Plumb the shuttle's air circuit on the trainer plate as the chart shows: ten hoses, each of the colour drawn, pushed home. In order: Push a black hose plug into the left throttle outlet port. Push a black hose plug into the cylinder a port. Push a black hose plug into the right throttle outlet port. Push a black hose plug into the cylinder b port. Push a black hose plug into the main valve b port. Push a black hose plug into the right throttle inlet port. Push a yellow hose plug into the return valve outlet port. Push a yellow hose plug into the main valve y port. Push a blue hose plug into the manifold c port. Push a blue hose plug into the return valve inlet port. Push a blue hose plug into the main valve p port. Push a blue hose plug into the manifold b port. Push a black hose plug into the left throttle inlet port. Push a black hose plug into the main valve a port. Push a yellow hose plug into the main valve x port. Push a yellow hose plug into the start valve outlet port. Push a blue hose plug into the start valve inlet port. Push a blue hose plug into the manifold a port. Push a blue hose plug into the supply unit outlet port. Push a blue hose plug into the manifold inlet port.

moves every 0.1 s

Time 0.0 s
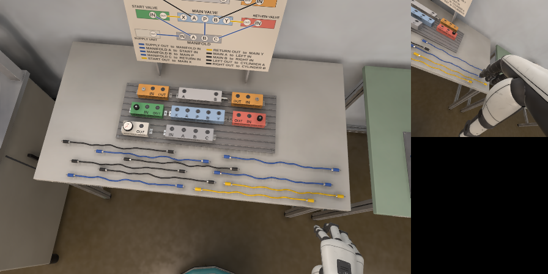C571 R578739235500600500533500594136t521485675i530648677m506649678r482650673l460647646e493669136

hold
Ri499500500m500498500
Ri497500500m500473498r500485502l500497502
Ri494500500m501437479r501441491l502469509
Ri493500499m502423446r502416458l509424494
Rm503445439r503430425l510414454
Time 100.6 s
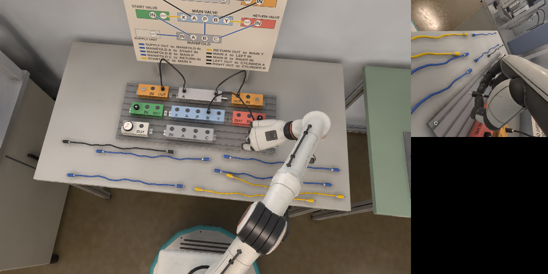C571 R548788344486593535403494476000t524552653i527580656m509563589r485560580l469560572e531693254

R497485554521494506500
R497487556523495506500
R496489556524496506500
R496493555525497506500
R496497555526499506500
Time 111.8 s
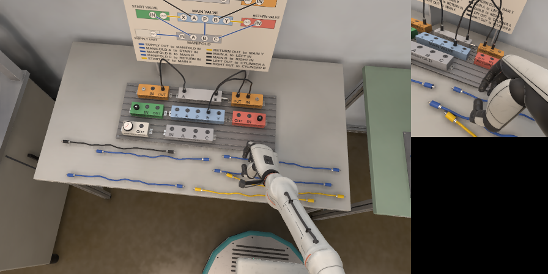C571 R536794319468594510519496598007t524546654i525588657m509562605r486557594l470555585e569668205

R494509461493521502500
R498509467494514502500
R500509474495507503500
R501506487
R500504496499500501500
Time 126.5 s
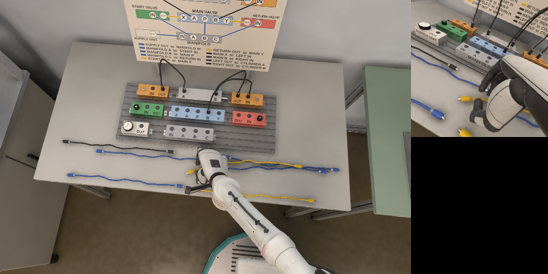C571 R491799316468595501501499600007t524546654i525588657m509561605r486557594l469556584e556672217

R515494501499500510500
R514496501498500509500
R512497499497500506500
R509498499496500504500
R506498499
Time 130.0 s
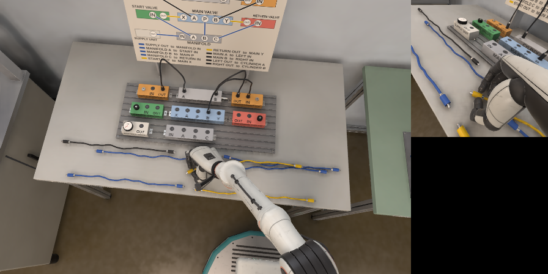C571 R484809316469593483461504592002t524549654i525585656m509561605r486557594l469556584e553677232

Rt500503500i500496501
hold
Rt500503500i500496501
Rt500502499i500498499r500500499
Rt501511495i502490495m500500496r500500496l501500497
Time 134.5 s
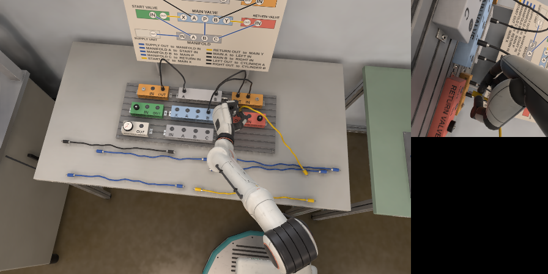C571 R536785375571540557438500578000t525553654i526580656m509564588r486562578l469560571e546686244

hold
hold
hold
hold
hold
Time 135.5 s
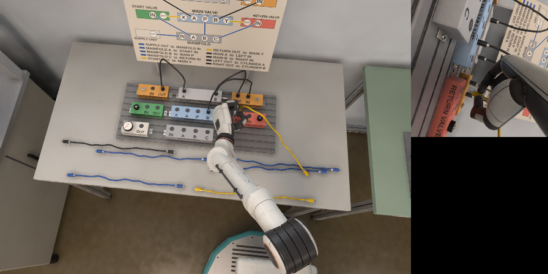C571 R536785375571540557438500578000t526553654i526580656m509564589r485561579l469559572e546686244

R502502499502500499500
R502504499504500498500
R502506499504500498500t501511495i502489494
R502506499t501513494i502487493
R502506499t502516492i503485491
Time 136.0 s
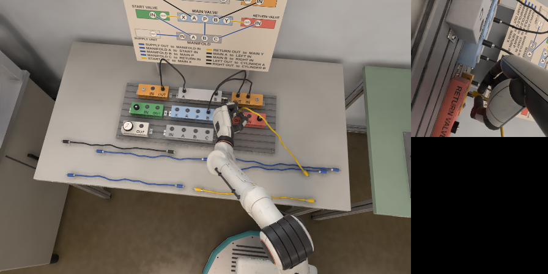C571 R536787375572536559438497578000t525553654i526580656m509564589r485561579l469559572e545688246

R501505499501500500500t502518491i503483490
R501505499t502514493i502487492m500500499r500501499
R501504499t501509496i500490495
R501504499
R500504499
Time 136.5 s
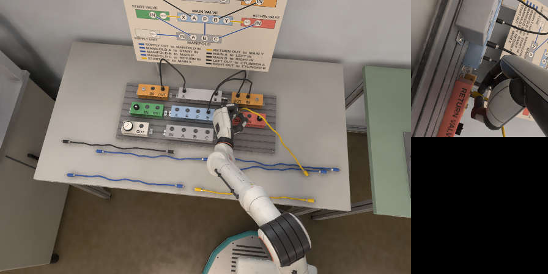C571 R536790375572536559438497578000t524553654i526580656m509564588r485562579l469559572e544689247

R501506498t502512495i502488494m500500501
R502507497t503515493i503486492
R503509497t504517492i504484491
R503510497t504519490i504482489
R504511497t505520489i502479487
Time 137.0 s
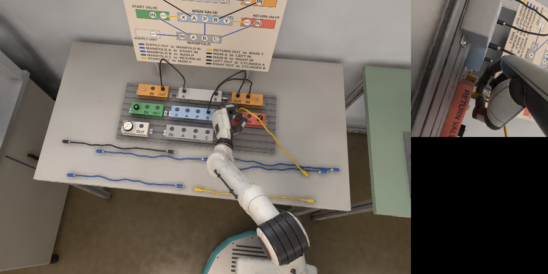C571 R536792375572536559438496578000t521554654i528581656m509564589r485562579l469559572e544690248

R504512497499500499500t507521489i501477486
Ri504478486
Rt507521489i505479488
hold
hold
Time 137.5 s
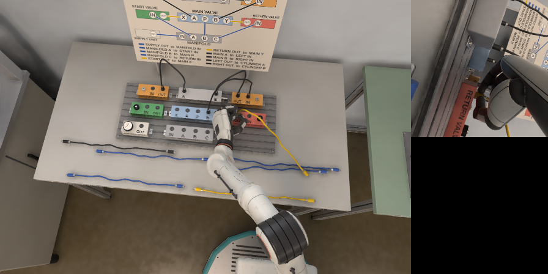C571 R536793375572535559438496578000t521554653i526581656m509564589r485562579l469559572e543691249

hold
hold
R503502498
R502500498
R502498499500500500500
R501497499
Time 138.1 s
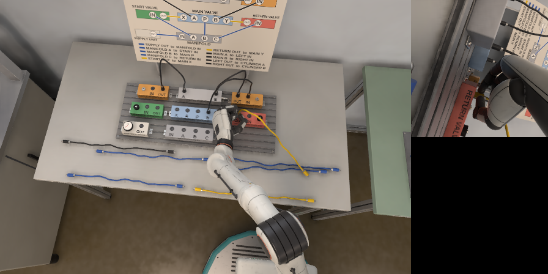C571 R536793375572536559437497578000t521554654i526581656m509564589r485562579l469559572e543691248

R501497499
R501497499501500500500
hold
hold
hold
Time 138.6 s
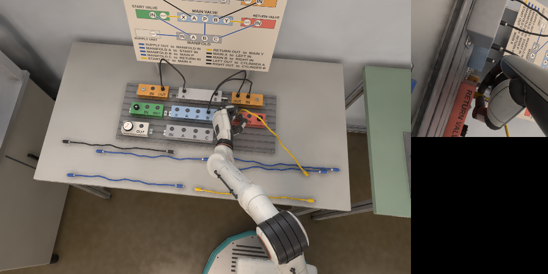C571 R536793375572535560437496578000t522554654i526581656m509564589r485562579l469559572e543690248

Rt504516492i504484491r500499500
Rt501506497i501494497r500499500
Rt500499500i499500500r500501500l500500501
Rt499498500i497501500r500501500l500501500
Rt500498500i499502500l501500500
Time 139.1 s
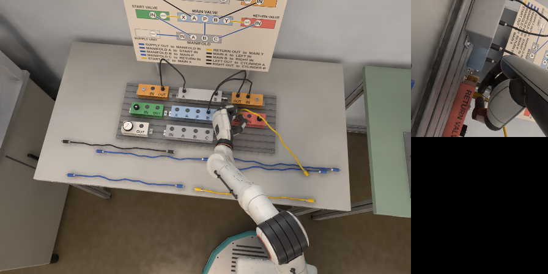C571 R536792375572535560437496578000t522552654i526582657m509564589r486562579l468560572e543690248

Rt500498500i500502500l501500500
Rt500495500i499505499m500499503r500499502l500499501
Rt501495500i499506499m500499508r500500505l501498505
Rt502496500i500504500m500499508r500498506l501497508
Ri500501500m500500509r500497510l501498505
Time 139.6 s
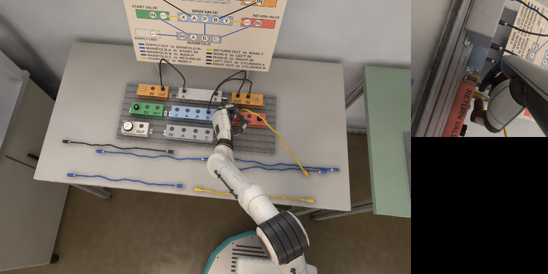C571 R536792375572535560437496578008t523547654i525588656m509563597r486560585l469557578e544690248

R500498498m500499508l502497505
R496495494i500499500m500500503r500500503l501498504
R490492490m500500503r500500503
R486488483498498500500m500500503l500500502
R485487478496496499500m500500503l501501502
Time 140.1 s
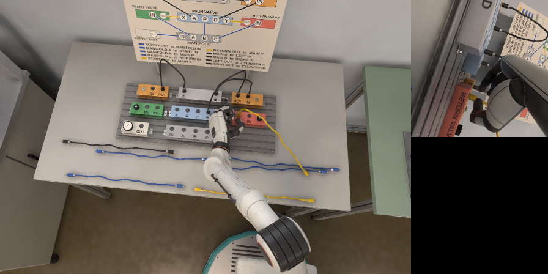C571 R531789370571536561435498576007t524546654i525588656m509562604r486558592l470555583e543688245

R493490475492492498500m500500502r500499502
R503496474487488497500r500499501l500501501
R511497472484484497500l500500501
R515498470482482498500
R519499469482483498500
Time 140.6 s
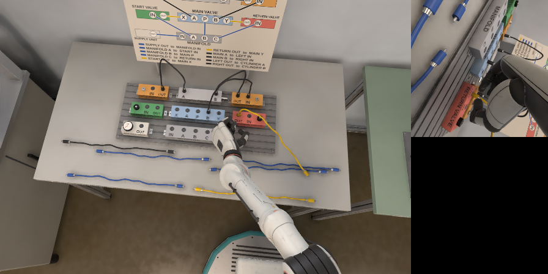C571 R533787355556549567418519554007t524546654i525588656m509562605r486557594l470555585e554676229

R521500469482483498500
R524500471481484498500
R527500473481485498500
R530501474482485498500
R534504475482486498500
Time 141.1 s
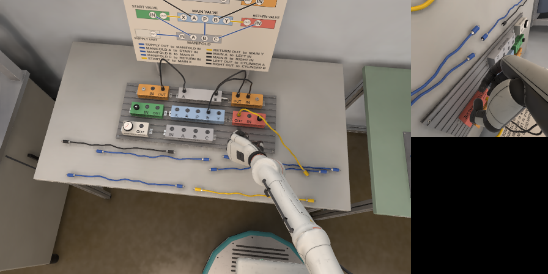C571 R544788340538567564408535517007t524546654i525588656m509562605r486557594l470555585e566670215

R537503476481486498500
R538501477481486498500
R540500479481486498500
R541501481480486498500
R543502482480485498500
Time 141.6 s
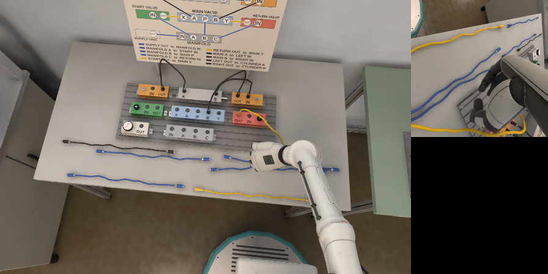C571 R563790327523585547410537478007t524546654i525588656m509562605r486557594l470555585e571671218

R545502483480484498500
R547502485480483499500
R547502487480483499500
R544502488482484499500
R538502490485486500500
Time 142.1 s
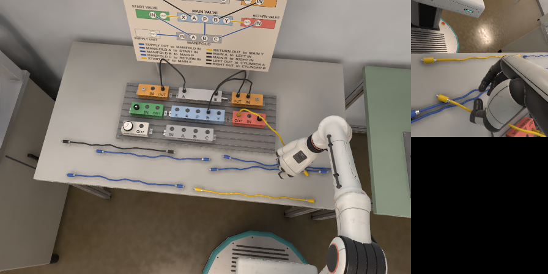C571 R586791318511597523424523439007t524546654i525588656m509562605r486557594l470555585e579677235

R531502492488489500500
R523502495492492499500
R513501497495495499500
hold
hold
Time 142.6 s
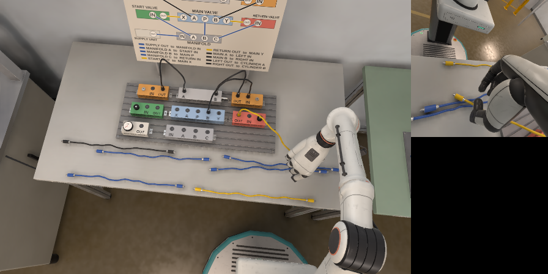C571 R594792316508599513431515430007t524546654i525588656m509562605r486557594l470555585e583683243

hold
hold
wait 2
R499499499
hold
hold
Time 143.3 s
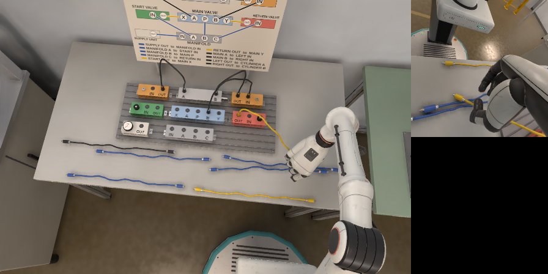C571 R593792316509599513431515430007t524546654i525588656m509562605r486557594l470555585e582683243

hold
R506507496501502500500
R511514492501505500500
R514518490501506501500
R514518491501505501500
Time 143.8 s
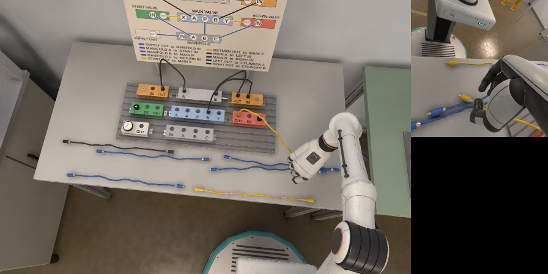C571 R597797314509599514427516434007t524546654i525588656m509562605r486557594l470555585e585683243

R510517494501504500500
R505514498
R501511501500501500500
R499509502
R499508503
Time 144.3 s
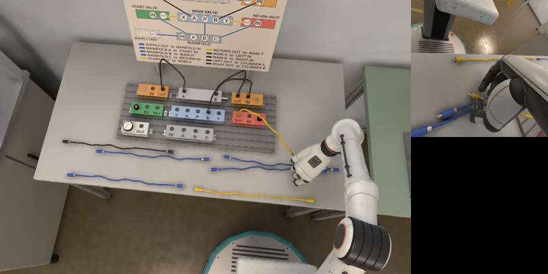C571 R600805313509599513424516437007t524546654i525588656m509562605r486557594l470555585e587685245

R499508503
R499504501
hold
hold
Rt500502500i500498500
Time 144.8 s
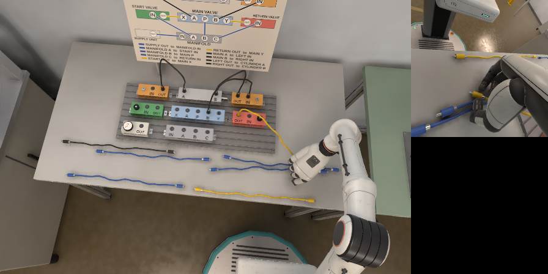C571 R600807314509599514424516437007t524546654i525588656m509562605r486557594l470555585e587686246

Rt500504500i500495500
Rt500504500
Rt500503500i500495500
Rt500503500i500495500
Rt500498500i500499500
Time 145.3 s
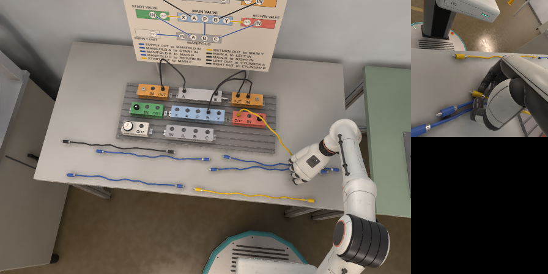C571 R600807314509599514424516437001t524550655i525582657m509562605r486557594l470555585e587686246

Rt501507497i501492496m500500498r500500498l500501498
Rt502517492i503483491m500499495r500500496l501500496
Rt504524488i505478487r500500496l501501496
Rt503522489m500500495r500500496l501501496
Rt503522489m500500495r500500496l501501496
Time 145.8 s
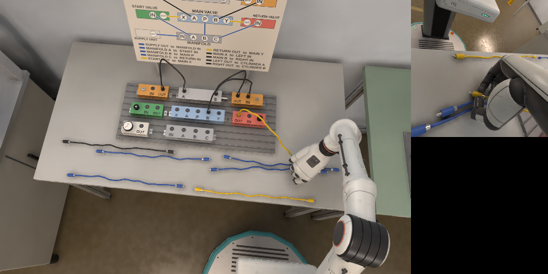C571 R600807314509599514424516437000t524552653i526580656m509561600r486557589l470556580e587686246

Rr500500496
Rm500500496r500501496l500501497
R500498499i505479488m500500496r500501496l500501497
R500491499
R498484500501501500500m500501496r499501496l500501497
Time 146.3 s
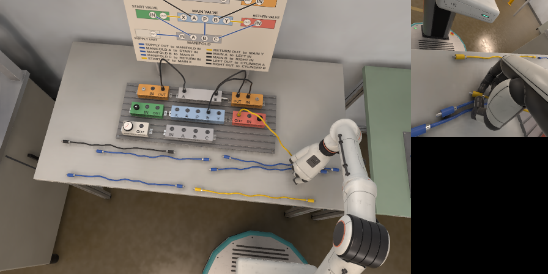C571 R600806314509599514424516437000t524552654i526580656m510562593r486558583l470558575e587685246

R491479501502503502500
R481478502503505504500
R466482506505507507500i505479487m500502498r500502499l500501499
R454488510507510510500
R447492514509511512500
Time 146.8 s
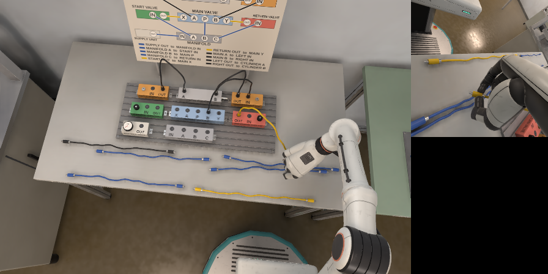C571 R585796318502598521416513448000t524552654i526580656m510564589r486560580l469559572e583680239

R446491517510511514500r499502499
R446491520511509515500
R447492523512508515500
R449492526513507515500
R452492529514506514500
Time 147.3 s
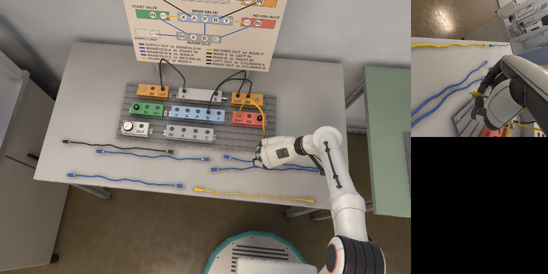C571 R555792331484590541407500464000t524552654i526580656m510564589r485561579l469560572e578677235

R453493532515504513500
R454494535516503512500
R456495538518503510500
R459495539519503508500
R460495542520503507500
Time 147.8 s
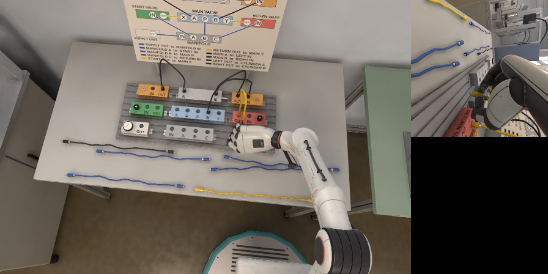C571 R530788353473570566405493469000t524552654i526580656m510564589r485561579l469560572e573680241

R463496543521503505500
R468497541520502503500
R474497535518502501500
R480497528515502500500
R486498520511501500500
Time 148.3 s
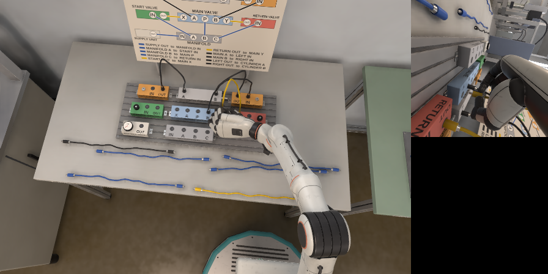C571 R513785375474545585404499472000t524552654i526580656m510564589r485561579l469560572e566687251

R494499511506501500500
hold
hold
hold
hold
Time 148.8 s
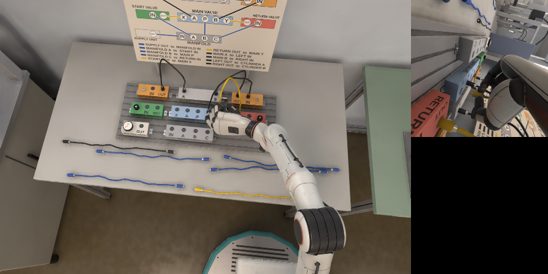C571 R511785378475541588404500473000t524552654i526580656m510564589r485561579l469560572e565689252

R501503501500499503500
R502506503499499505500
R502507503499500504500
R501505501499500502500
R501505499500500501500
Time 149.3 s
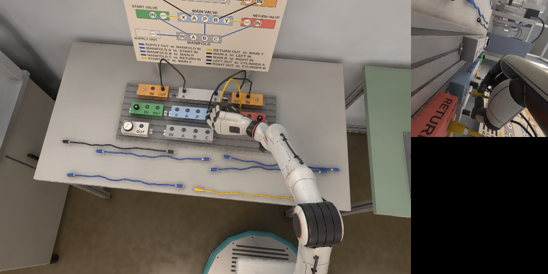C571 R511788379472541587404495472000t524552654i526580656m510564589r485561579l469560572e566692256

R501505499
R501505499
R501504500
R502504500
R503505500
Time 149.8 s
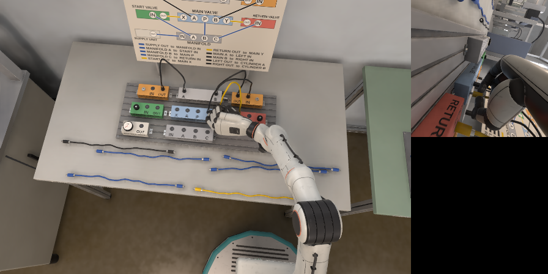C571 R512790379472540587404494472000t523553653i526580656m510564589r485561579l469560572e566693257

R504506500
R504507500
R504509500
R505511500
R505512500
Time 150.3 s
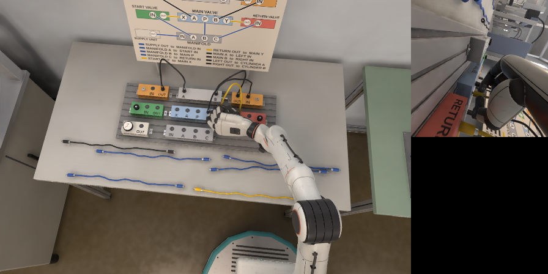C571 R512792379472540587404494472000t523554653i526581656m510564589r485561579l469560572e566694258

R504513500
hold
hold
hold
R502505500
R502502500500500500500
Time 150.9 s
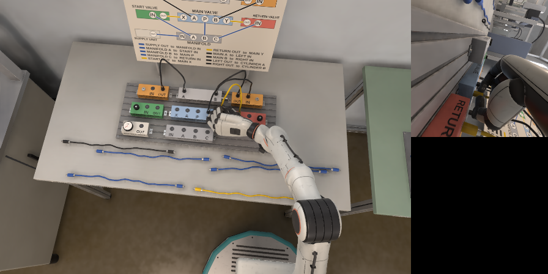C571 R512793379472540587404494472000t523554653i526581656m510564589r485561579l469560572e566694259

R501499499
R501497499
R501497500501500500500
hold
hold
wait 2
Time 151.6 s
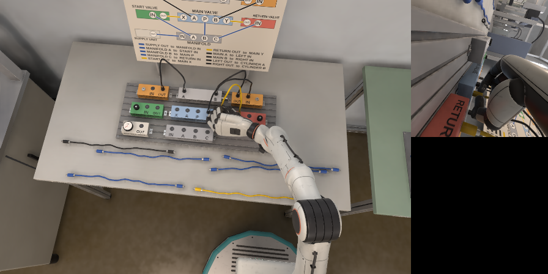C571 R512792379472540587404494472000t524553653i526581656m510564589r485561580l469560572e566694258

Rt503519491i504479488m500499501r500500501
Rt502510495i502489493m500498506r500497504l501500503
Rt501498500i500501498m499497511r500497510l502496507
Rt500493502i498506500m499496512r500497511l501496510
Rt500492502i499507501m500500506
Rt499493502i499506501m500500503r500499504l500499505
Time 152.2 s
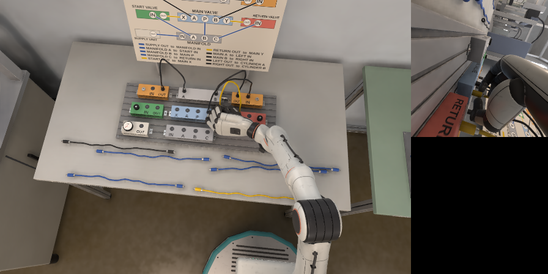C571 R512792379472540588404494472006t524546655i525587657m509561601r486557592l469555583e566694258

Rt500498500i500502500m500501503r500500503
Ri500499500
R501497494m500501503
R504491486t500501500
R506486478499502501500
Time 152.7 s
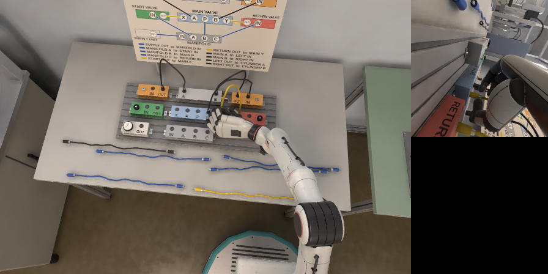C571 R513789376473540588404494473008t524546655i525588657m509561605r486557594l469555584e566692256

R505485473497505503500
R500488472494508506500
R494492473491513508500
R490495474490516509500
R487496473489518511500
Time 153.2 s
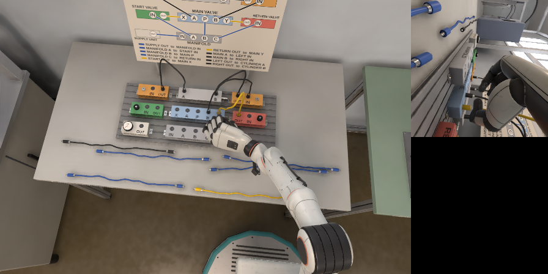C571 R511785361486549586403478496007t524546655i525588657m509561605r486557594l469555584e564681242

R487497472487519512500
R488497472487519511500
R489496472487518511500
R490497471487518511500
R491497472487518511500
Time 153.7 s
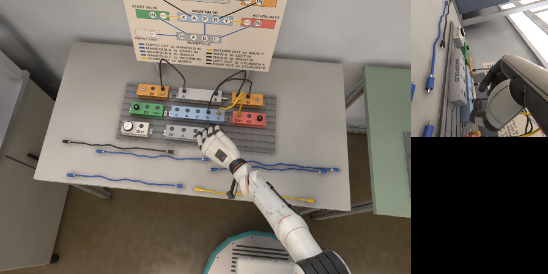C571 R506785347500567575414462534007t524546655i525588657m509561605r486557594l469555584e559674227

R493498474486517512500
R494498475485517512500
R496498477485516512500
R498499477485515511500
R501501479485515511500
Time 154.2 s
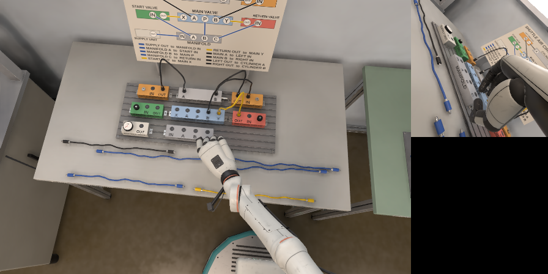C571 R503786333502585552440459569007t524546655i525588657m509561605r486557594l469555584e560671214

R503502481485514512500
R506503483485513512500
R509504485484513511500
R512506486483513511500
R513506490484512511500
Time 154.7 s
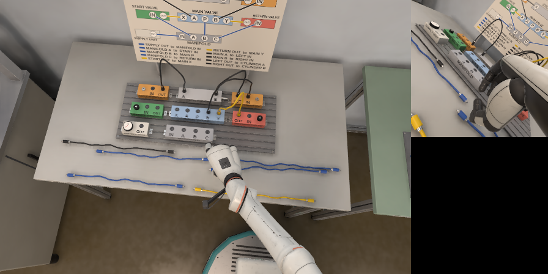C571 R505789322491596526469473591007t524546655i525588657m509561605r486557594l469555584e563669208

R513506494486509510500
R513506497488507508500
R513506497489506508500
R515507497488507508500
R521511499487507509500
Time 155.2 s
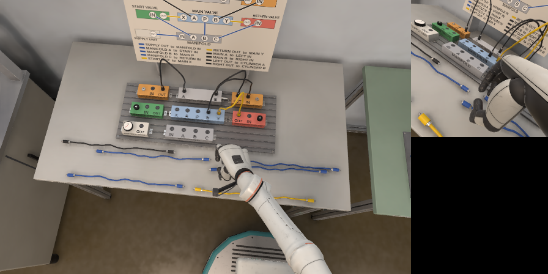C571 R511792318475597505487492599007t524546655i525588657m509561605r486557594l469555584e565669209

R525512500488506508500
R522509501492504507500
R516506501495502504500
R509503501
R503500500500500500500
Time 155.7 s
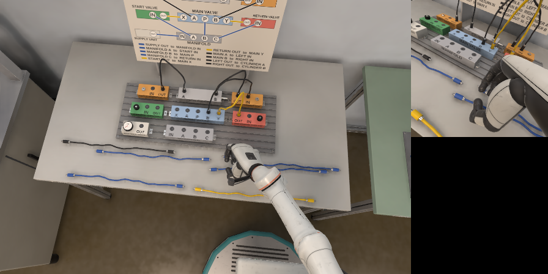C571 R519797318465593493493505600007t524546655i525588657m509561605r486557594l469555584e566670214

hold
hold
hold
R491504498500501500500
R482508497500502500500
